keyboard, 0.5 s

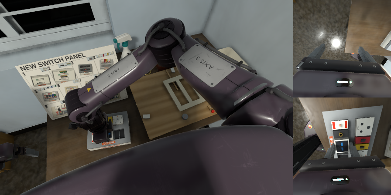R -178 623 163, 0 100 0, -17 0 98, 44. L -488 570 52, 0 100 0, 94 0 34, 110. Base. Head -20 60. Camera 697, 0 87 50, 100 0 0

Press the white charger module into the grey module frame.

R> f4 s1 x10
